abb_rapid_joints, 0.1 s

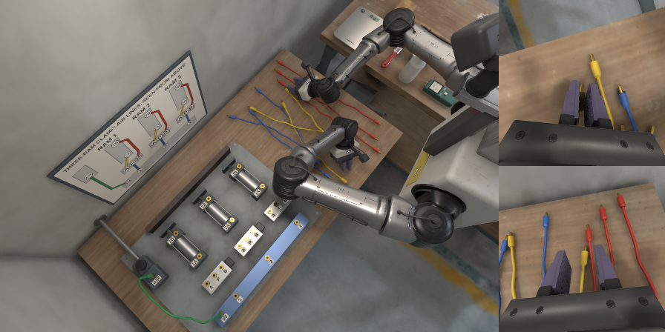R joints 76 32 -103 105 17 -75 -80, 599 -126 69, 80 -9 -60, -11 -99 0, 35. L joints 81 13 -114 116 105 -86 63, 258 58 36, -48 36 -80, 60 80 0, 12. Torso joints 282. Base. Camera 373 565 1170, 17 -26 -95, -84 -54 0
T_ROB_R: MoveAbsJ [76.3,31.8,-103.5,104.9,17.3,-75.0,-80.2], vmax, fine, tool0;
T_ROB_R: g_MoveTo 35.5;
T_ROB_L: MoveAbsJ [81.1,13.3,-114.0,115.6,104.7,-85.9,63.4], vmax, fine, tool0;
T_ROB_L: g_MoveTo 11.6;
Set_torso [282.4];
Set_base [0.0,0.0,0.0];

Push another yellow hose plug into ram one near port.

T_ROB_R: MoveAbsJ [74.8,30.6,-104.0,104.1,13.9,-75.6,-78.3], vmax, fine, tool0;
T_ROB_L: MoveAbsJ [81.8,15.6,-114.5,121.8,99.3,-82.3,67.9], vmax, fine, tool0;
T_ROB_L: g_MoveTo 0.4;
Set_base [-0.1,0.0,0.0];
